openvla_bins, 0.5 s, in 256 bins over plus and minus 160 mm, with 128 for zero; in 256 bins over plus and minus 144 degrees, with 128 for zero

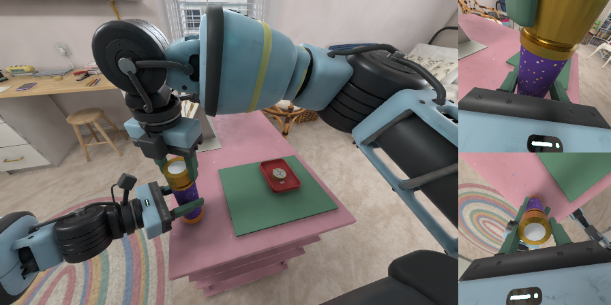R -106 39 324, 0 74 68, 96 19 -21, 57. L -93 106 397, 80 -19 58, 57 57 -60, 54. Base. Head -15 42. Camera 436, 0 -74 -67

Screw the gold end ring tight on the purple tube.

128 129 129 128 168 164 111 128 128 128 128 128 128 104 128 128 128 128 128
